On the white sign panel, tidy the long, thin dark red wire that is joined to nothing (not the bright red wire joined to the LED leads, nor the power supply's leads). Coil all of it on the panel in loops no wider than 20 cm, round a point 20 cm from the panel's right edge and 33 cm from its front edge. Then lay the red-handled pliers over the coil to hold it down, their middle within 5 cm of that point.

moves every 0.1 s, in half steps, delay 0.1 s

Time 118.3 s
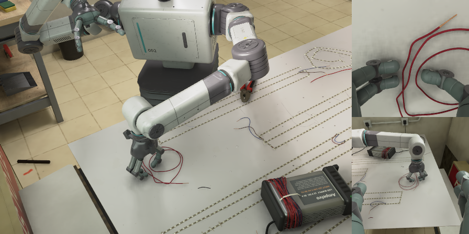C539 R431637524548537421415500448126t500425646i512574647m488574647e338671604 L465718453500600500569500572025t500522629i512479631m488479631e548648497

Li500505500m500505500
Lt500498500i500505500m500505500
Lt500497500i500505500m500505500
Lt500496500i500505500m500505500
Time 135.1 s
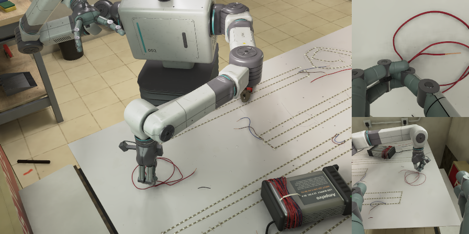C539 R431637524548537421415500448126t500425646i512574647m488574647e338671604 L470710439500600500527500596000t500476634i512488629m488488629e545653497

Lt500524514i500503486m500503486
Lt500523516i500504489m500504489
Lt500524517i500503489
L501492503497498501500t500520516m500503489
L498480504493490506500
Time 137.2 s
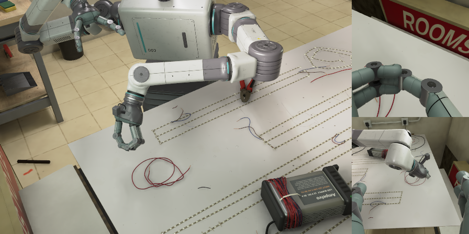C539 R431637524548537421415500448126t500425646i512574647m488574647e338671604 L444696456466572440415503552000t500471623i512482620m488482620e558650498

Lt500527521
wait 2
Li500499495m500499495
Lt500540527i500493507m500493507
Lt500570532i500472523m500472523
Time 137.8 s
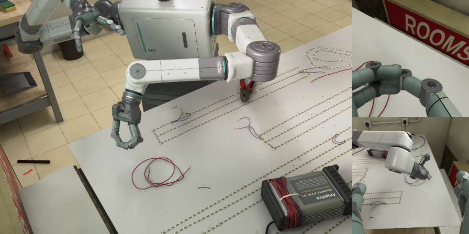C539 R431637524548537421415500448126t500425646i512574647m488574647e338671604 L443696456466570438412501548000t500472622i512482619m488482619e557650498

Lt500597525i500448526m500448526
Lt500599516i500443519m500443519
Li500464505m500464505
Li500488499m500488499
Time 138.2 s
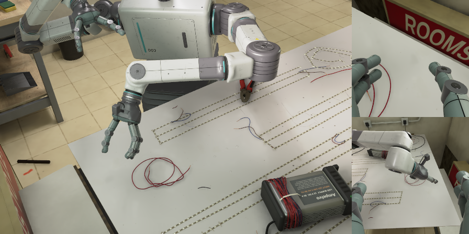C539 R431637524548537421415500448126t500425646i512574647m488574647e338671604 L443696456466570438412501548113t500563651i512433647m488432647e557650498

Lt500508496i500495499m500495499
Lt500503499
L498502504499498502500m500498500
L487512510500496504500i500500501
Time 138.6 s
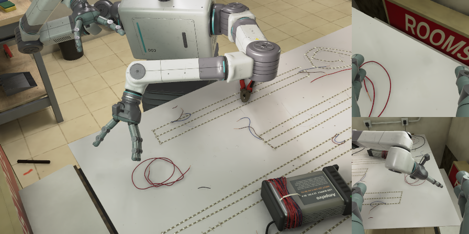C539 R431637524548537421415500448126t500425646i512574647m488574647e338671604 L443696456466570438412501548126t500576645i512425646m488424646e557650498

L473526517498494510500
L460536522496490514500t500499500m500501500
L457544523497490516500m500501500
L467544520498492514500t500499500i500501500m500501500
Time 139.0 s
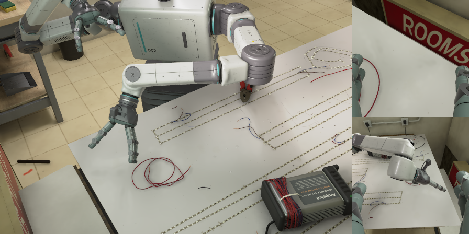C539 R431637524548537421415500448126t500425646i512574647m488574647e338671604 L436702459465567435410495543126t500576646i512424647m488425646e550655497

L484538511499494508500
L496528505t500499500i500501500m500501500
L504522502
L513512499
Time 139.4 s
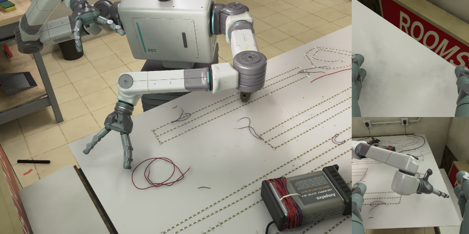C539 R431637524548537421415500448126t500425646i512574647m488574647e338671604 L433709461464565433409491540126t500576646i512426647m488426646e548658497

L521500496
L525498493m500499500
L526498492
L526498492
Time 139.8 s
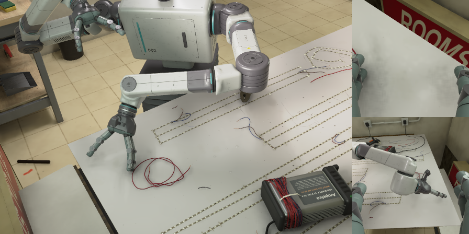C539 R431637524548537421415500448126t500425646i512574647m488574647e338671604 L436711460464565433409491540126t500575646i512426647m488426647e552659497

L525498493
L524498495
L519498497
L512498499499500502500
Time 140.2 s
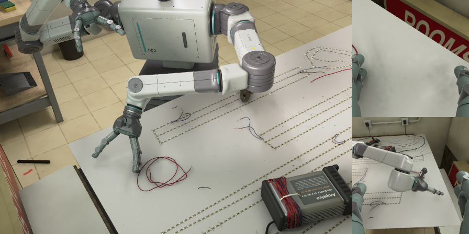C539 R431637524548537421415500448126t500425646i512574647m488574647e338671604 L441711459464565433409491540126t500575646i512426647m488426647e556659497

L504498500m500499500
hold
hold
L501480503e496488498
L503462503
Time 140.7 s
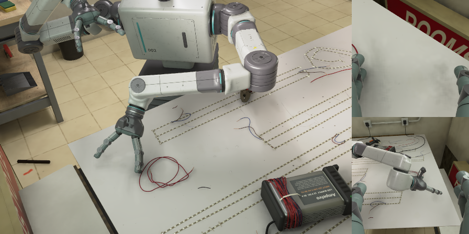C539 R431637524548537421415500448126t500425646i512574647m488574647e338671604 L442711458464565433409491540126t500575646i512426647m488426647e556658497

L525440498
L557438490
L588454478m500501500
L606478473
